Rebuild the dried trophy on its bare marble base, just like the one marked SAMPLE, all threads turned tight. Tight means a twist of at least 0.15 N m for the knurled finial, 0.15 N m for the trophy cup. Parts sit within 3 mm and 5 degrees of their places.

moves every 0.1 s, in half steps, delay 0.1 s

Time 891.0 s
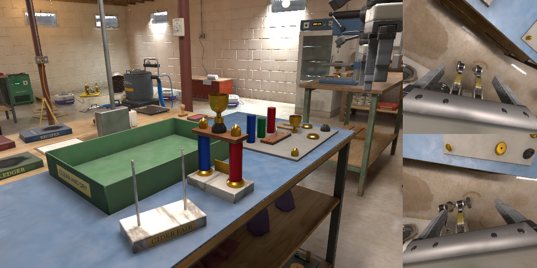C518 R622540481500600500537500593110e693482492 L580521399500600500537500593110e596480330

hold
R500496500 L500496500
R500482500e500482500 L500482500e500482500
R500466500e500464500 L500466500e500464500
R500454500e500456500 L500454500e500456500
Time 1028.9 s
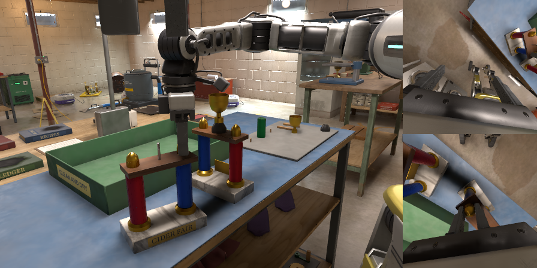C518 R483558399500600500489500401023e530498453 L485501311500600500520500598110e529472260

R500500500500618500500
R500500500500618500500
R500500500500618500500e501488498
R500500500498618499500
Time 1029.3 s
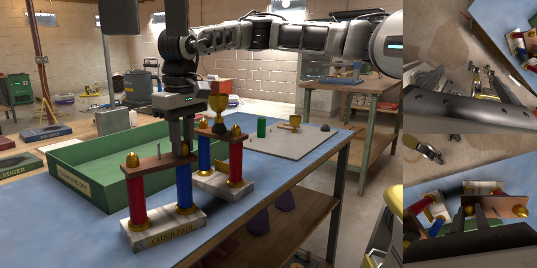C518 R483558398500600500416500446023e530496453 L485501311500600500520500598110e529472260

R500500500500620500500
R500500500500620500500
R500500500500592500500
R500500500500544500500
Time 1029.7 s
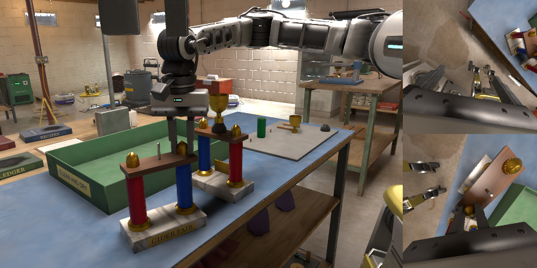C518 R483558398500600500405500530023e530495452 L485501311500600500520500598110e529472260

R500500500500510500510
hold
hold
hold
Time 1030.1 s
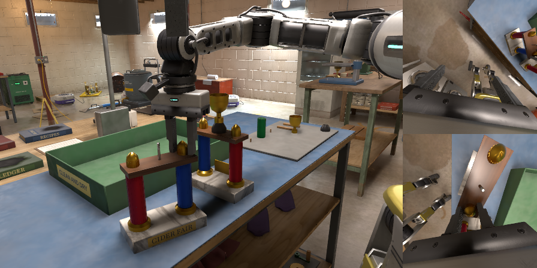C518 R483558398500600500408500540033e530495452 L485500311500600500520500598110e529472260

R500500500500474500500
R500500500500426500500
R500500500500394500500
R500500500500384500500
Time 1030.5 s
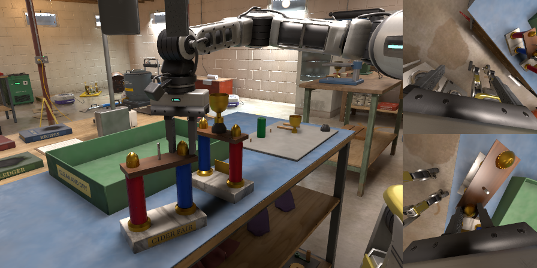C518 R483558398500600500400500505033e530496453 L485500311500600500520500598110e529472260

R500500500500382500500
R502500501500380500500
R500500500500382500500
R500500500500382500500e500500500
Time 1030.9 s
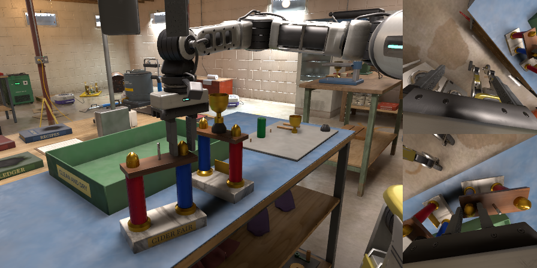C518 R483558398500600500426500433033e530498453 L485501311500600500520500598110e529472260

R500500500500382500500
R500500500500382500500
R500500500500382500500
R500500500499382502500
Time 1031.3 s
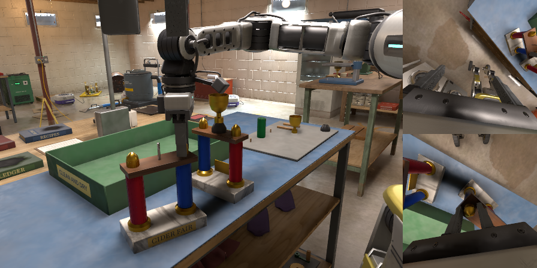C518 R483558398500600500506500400033e530498453 L485500311500600500520500598110e529471260

R500500500500382500500
R500500500500382500500
R500500500500382500500
R499500502500380500500
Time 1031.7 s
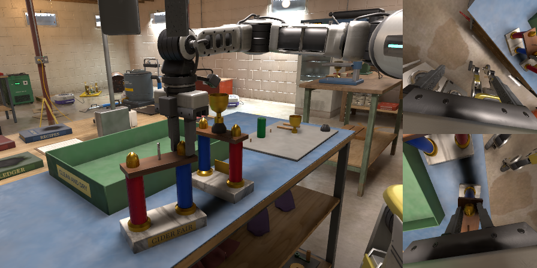C518 R483558398500600500582500442033e530500453 L485501311500600500520500598110e529471260

R499500502500380500500
R500500500500382500500e502496501
R500500500500382500500
R500500500500382500500
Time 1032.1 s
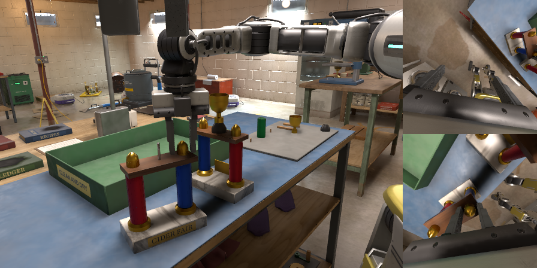C518 R483558399500600500592500539033e530500453 L485501311500600500520500598110e529472260

R500500500500382500500
R500500500500382500500
R500500500500382500500
R498500499500382500500
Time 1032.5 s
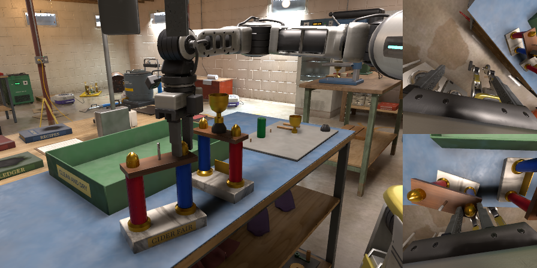C518 R483558399500600500527500596033e530502453 L485500311500600500520500598110e529472260

R498500499500382500500
R501500498500382500500
R500500500500408500500
R500500500502456501500
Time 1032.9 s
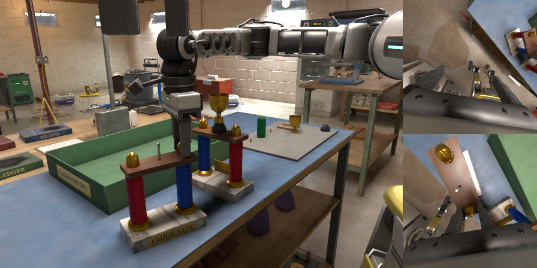C518 R483558398500600500444500583033e530503453 L485500311500600500520500598110e529472260

hold
hold
R500500500500500500500
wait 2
R500500500500500500486
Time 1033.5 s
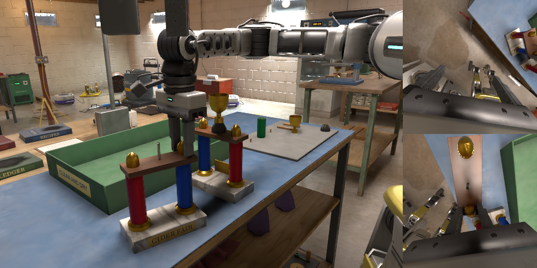C518 R483558398500600500435500576033e530503453 L485500311500600500520500598110e529472260

hold
hold
hold
R500500500498528499500
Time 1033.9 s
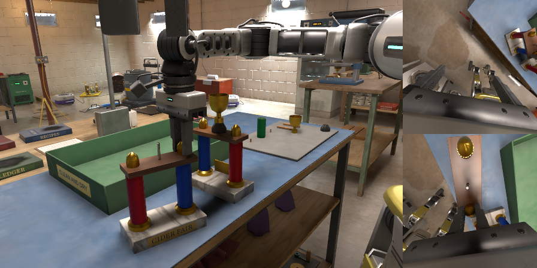C518 R483558398500600500435499576023e530503453 L485501311500600500520500598110e529472260

R500500500498574499495e500494500
R500500500500606500500
R502500501500616500500
R502500501500618500500
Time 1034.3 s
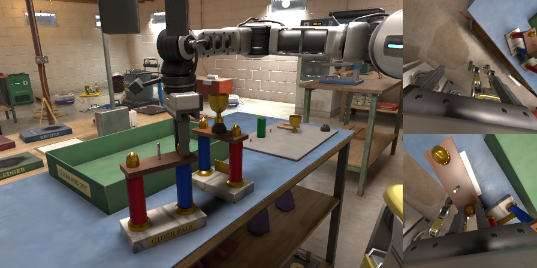C518 R483558399500600500489500599023e530502453 L485500311500600500520500598110e529471260

R502500501500620500500
R502500501498620499500
R502500501498618499500e500492500
R502500501500618500500
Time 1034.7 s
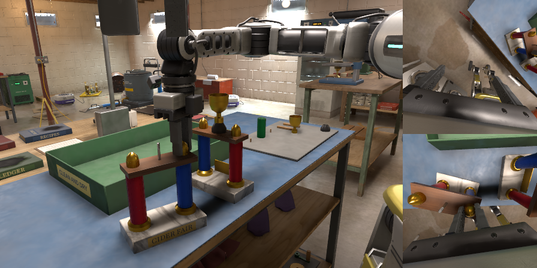C518 R483558399500600500571500571023e530501454 L485501311500600500520500598110e529472260

R500500500500618500500
R500500500500618500500
R501500498500618500500
R501500498500618500500
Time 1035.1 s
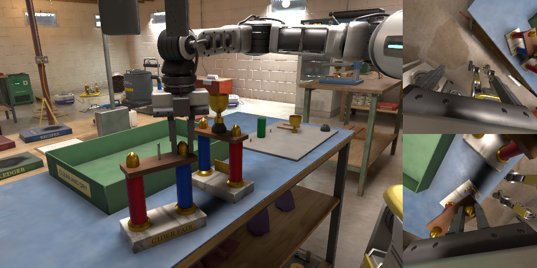C518 R483558399500600500599500489023e530500454 L485500311500600500520500598110e529472260

R501500498498618499500
R500500500498620499500
R500500500498620499500e502490501
R500500500499618497500
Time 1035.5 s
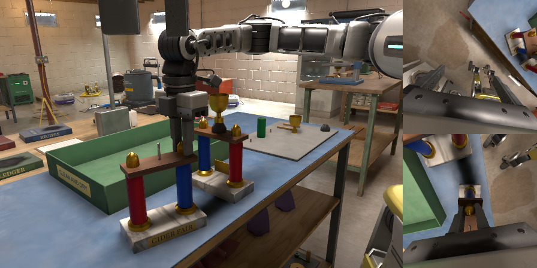C518 R483558399500600500562500422023e530500454 L485500311500600500520500598110e529472260

R500500500499618497500
R500500500500618500500
R500500500500618500500
R500500500500618500500
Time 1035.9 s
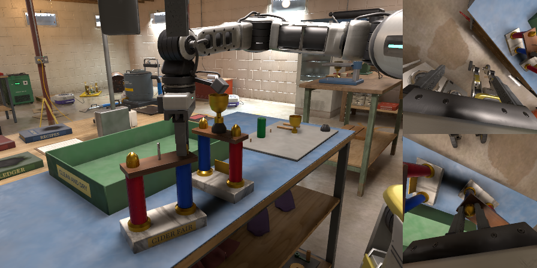C518 R483558398500600499478499402023e530498453 L485501311500600500520500598110e529471260

R500502500500618500500
R500502500501620498500
R500502500499620497500e501490498
R500502500498618499500
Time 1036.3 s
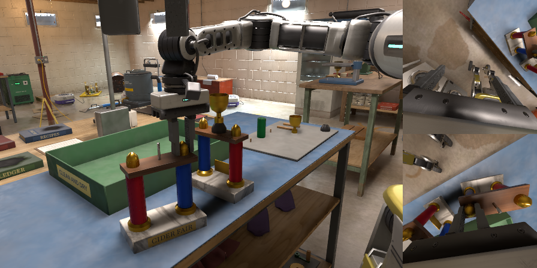C518 R483558398500600500410500456023e530497453 L485500311500600500520500598110e529471260

R500502500500618500500
R500502500501592498500
R500502500501544498500
R500502500500510500510
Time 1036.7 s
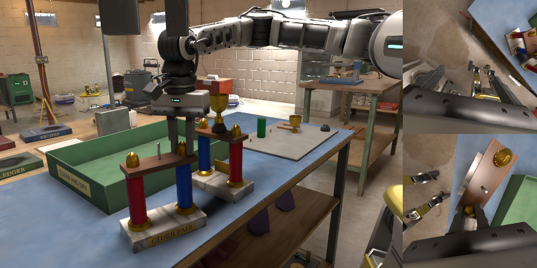C518 R483558398500600500407500536023e530495453 L485501311500600500520500598110e529472260

hold
hold
hold
R500498500500476500500
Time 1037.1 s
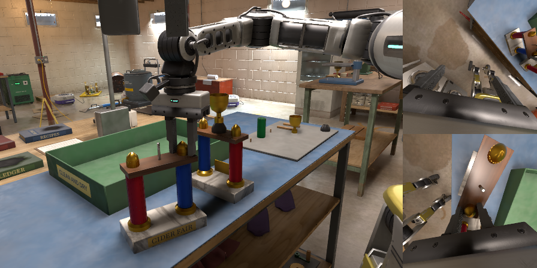C518 R483559398500600500408500540033e530495453 L485500311500600500520500598110e529472260

R500498500500432500500
R500500500500404500500
R500500500500394500500
R500500500500392500500
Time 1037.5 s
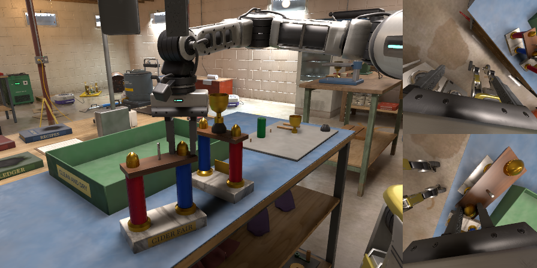C518 R483559398500600500400500498033e530496453 L485500311500600500520500598110e529472260

R500500500500392500500
R500500500499392502500
R500500500499394502500e502500504
R502500501502394501500
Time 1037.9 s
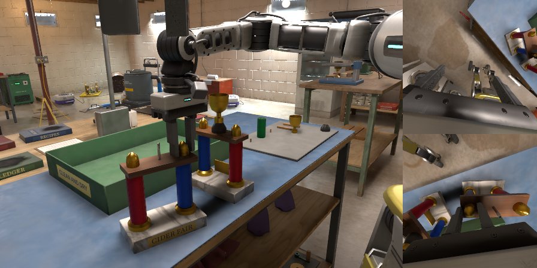C518 R483559398500600499433500426033e530498453 L485501311500600500520500598110e529472260

R500500500502392501500
R500500500500392500500
R499500502500392500500
R499500502499392502500
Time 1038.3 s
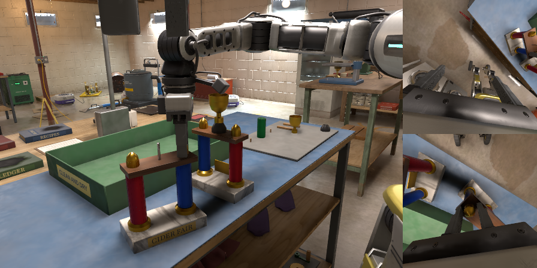C518 R483559399500600500518500402033e530499453 L485501311500600500520500598110e529471260

R500500500500394500500
R502500501500394500500
R500500500500392500500
R500500500500416500500
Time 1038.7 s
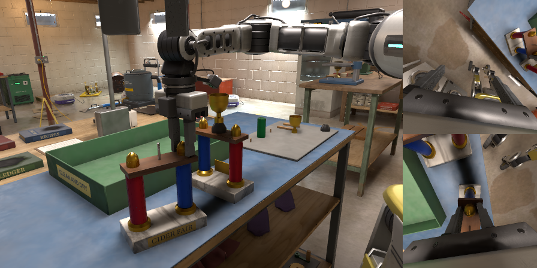C518 R483559399500600500578500437033e530500454 L485501311500600500520500598110e529471260

R500500500500460500500
hold
hold
R500500500500500500486
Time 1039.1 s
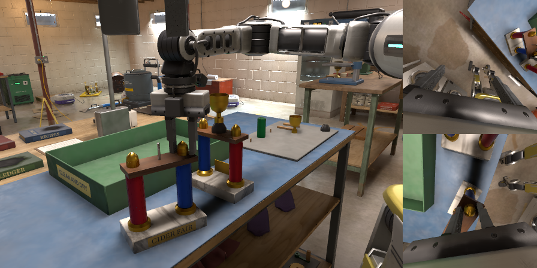C518 R483559399500600500596500471033e530501454 L485500311500600500520500598110e529471260

hold
hold
hold
R500500500500508500500
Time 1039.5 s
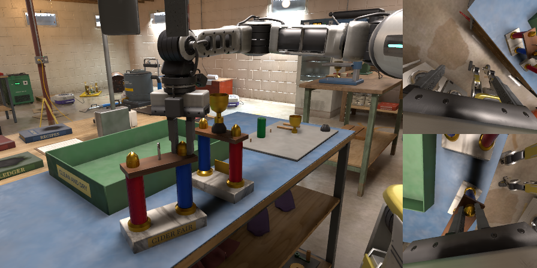C518 R483559399500600500596500471023e530501454 L485501311500600500520500598110e529471260

R500500500500546500495
R500500500500586500500e502492501
R498500499500604500500
R498500499500608500500
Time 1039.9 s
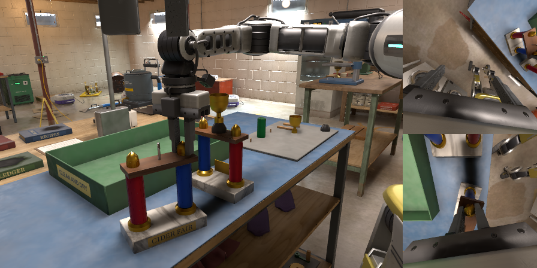C518 R483559399500600500575500433023e530500453 L485501311500600500520500598110e529471260

R498500499500608500500
R498500499500606500500
R498500499500608500500
R498500499500608500500e501486498
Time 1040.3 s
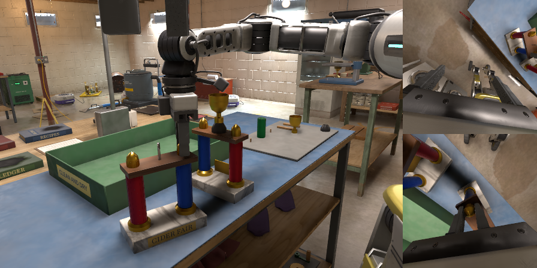C518 R483559399500600500503500400023e530499453 L485500311500600500520500598110e529471260

R498500499500608500500
R498500499500608500500
R497500501500608500500
R497500501500608500500
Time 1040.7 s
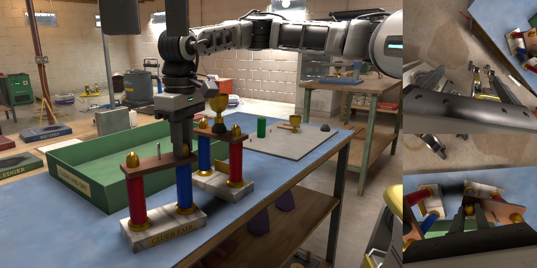C518 R483559398500600500429500430023e530497453 L485500311500600500520500598110e529471260

R498500499500608500500
R499500497499608502500
R498500499500608500500
R500500500498602499500
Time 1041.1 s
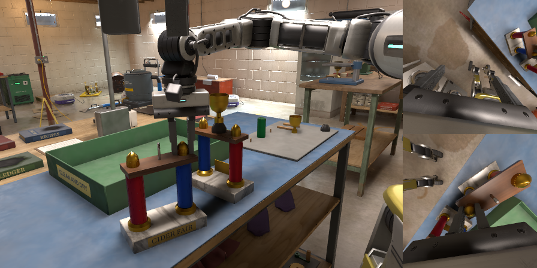C518 R483559398500600500400500493024e530496453 L485500311500600500520500598110e529471260

R500500500499564502500
hold
R500500500500504500500
hold
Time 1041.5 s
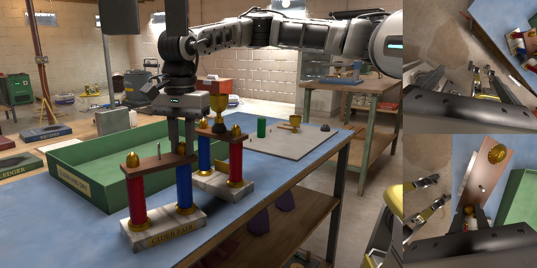C518 R483559398500600500408500540023e530495453 L485500311500600500520500598110e529471260

R500500500500502500513
hold
hold
hold
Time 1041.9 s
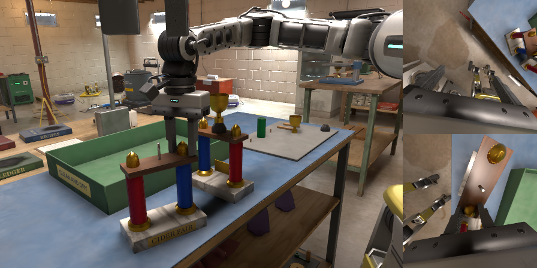C518 R483559398500600500409500540036e530495453 L485500311500600500520500598110e529471260

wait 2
R500470500500486500500
R501436503500470500500
R504410512500458500500
R509400526498450499500
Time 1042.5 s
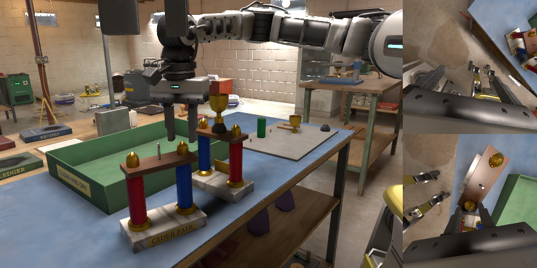C518 R483547399500600500402500522036e532490454 L485501311500600500520500598110e529471260

R518406551499450497500
R527422574499452497500
R534444592498458496500
R539460602499462494500
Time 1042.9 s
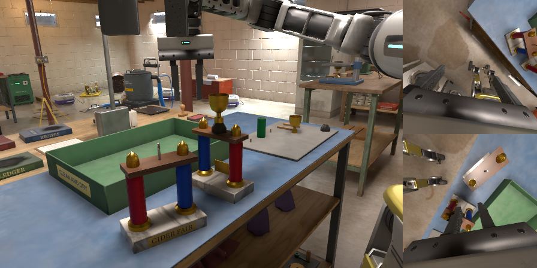C518 R488530412501600499401501489036e537485460 L485501311500600500520500598110e529472260

R541472606502464494500
R542480604502464494500
R545490604501464496500
R548498606501464496500e568502549
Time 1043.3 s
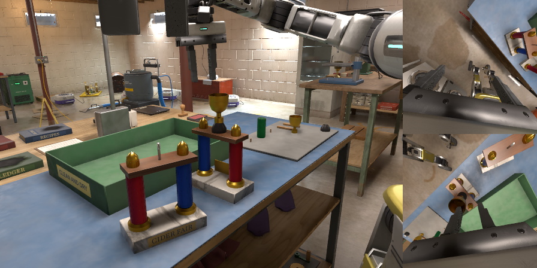C518 R497525435505600500407505463036e550486474 L485501311500600500520500598110e529472260

R550506607502464494500e573496543
R549514605502464494500e570508539
R552522601502464494500
R553530600503464495500
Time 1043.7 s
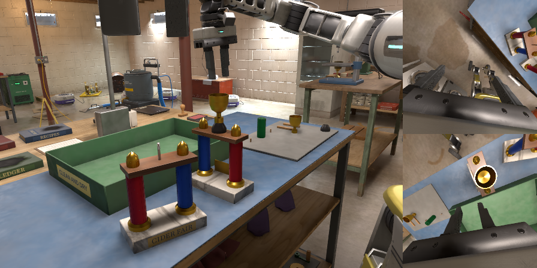C518 R508527458509600502421509439036e566487484 L485501311500600500520500598110e529472260

R554536598503464495500
R555538596503464495500
R555540596503464495500
R553540595503464495500
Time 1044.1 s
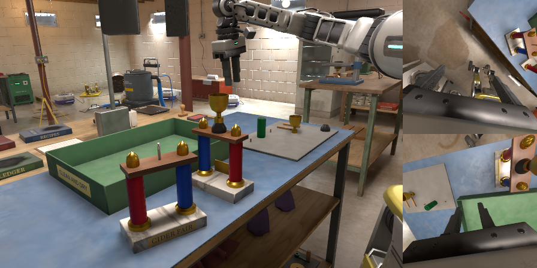C518 R522536483511599508444513418036e585496492 L485500311500600500520500598110e529472260

R556540595502464497500
R559540591501464496500
R562540589499464494500
R566540584499462494500
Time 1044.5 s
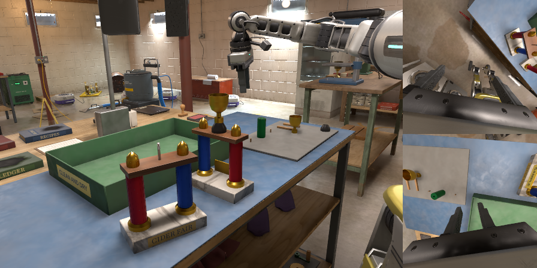C518 R535545503512599511468514406036e599503493 L485500311500600500520500598110e529472260

R576540577496464495500
R584540568495464494500
R589538561496464492500
R592538556496466492522
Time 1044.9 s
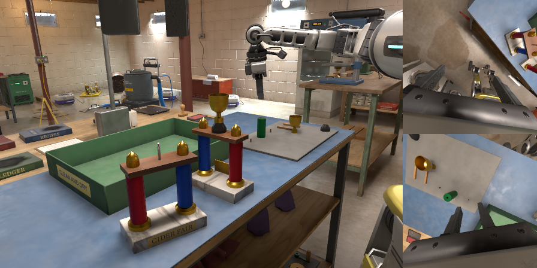C518 R550553517514598511492512401036e610506492 L485500311500600500520500598110e529472260

R596538551496466492500
R599538551497466491500e560522476
R600538549497466491500
R598538548498466492500
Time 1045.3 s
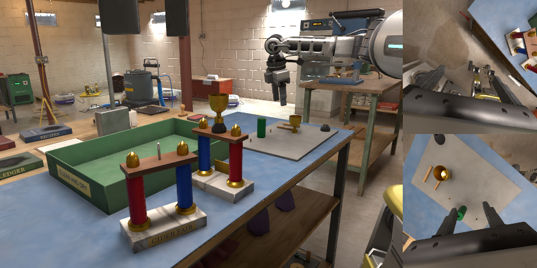C518 R574562530517598512521508403058e626511486 L485500311500600500520500598110e529471260

R600538549498466492500
R598538548498468492500
R600538549500468490500e534508479
R600538549500466490500e527512482
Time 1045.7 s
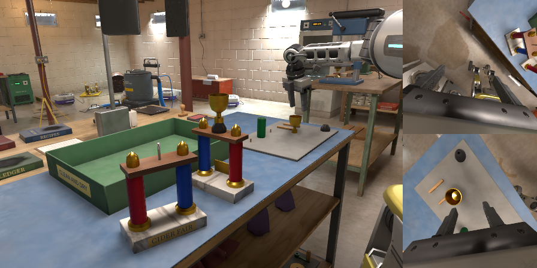C518 R594570540520597515542505409058e634511482 L485501311500600500520500598110e529471260

R597538550501466491500
R597538550501468491500
R598536548502468489500
R592536546504468491500e511510491
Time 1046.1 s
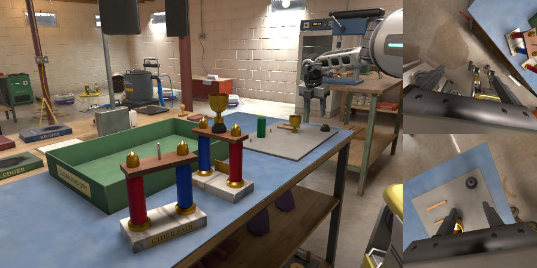C518 R615578551522595520563502423058e639513479 L485501311500600500520500598110e529471260

R570538536502476494500e501516498
R543536522502486497500
R516520511
R503506502501498498500
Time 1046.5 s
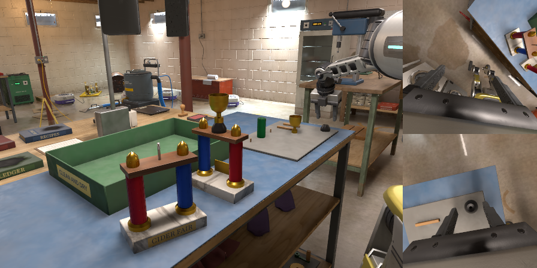C518 R629586557523594525574500433058e640515478 L485500311500600500520500598110e529472260

hold
hold
hold
hold
R499526502499500502500
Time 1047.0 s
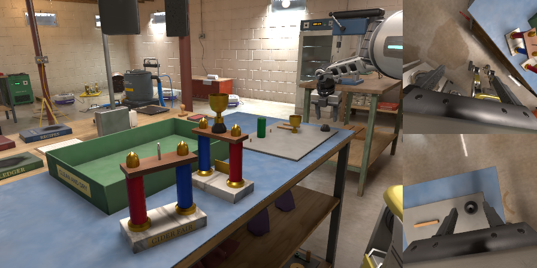C518 R629586558523594526575500434058e640515478 L485500311500600500520500598110e529472260

R499550502
R499552502
R500538500e488518506
R498520499
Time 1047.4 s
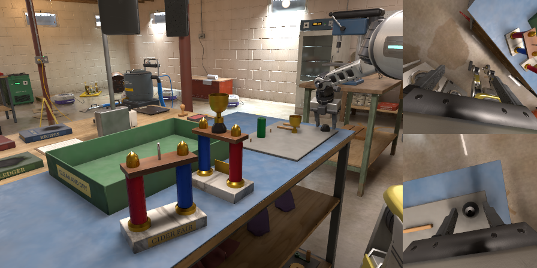C518 R629596558523594525575500434058e636518480 L485501311500600500520500598110e529472260

hold
hold
hold
R500500500500500500460
R500500500500500500460
